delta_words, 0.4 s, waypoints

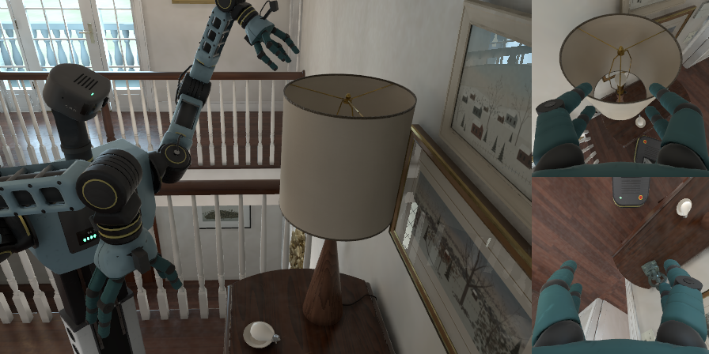R -202 499 457, 0 100 0, 68 0 73, 112, tips 19 -66 131, 19 66 131, -19 66 131, -19 -66 131. L 55 286 1140, 69 64 -34, -45 0 -90, 75, tips 19 46 131, 19 -45 131, -19 -45 131, -19 45 131. Camera 1973, 1 51 86, 100 -1 0

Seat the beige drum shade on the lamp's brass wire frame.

R left 1 tipaway 0 L left 1 up 1 away 1 open 1t500500500i500500500m500499500r500500500
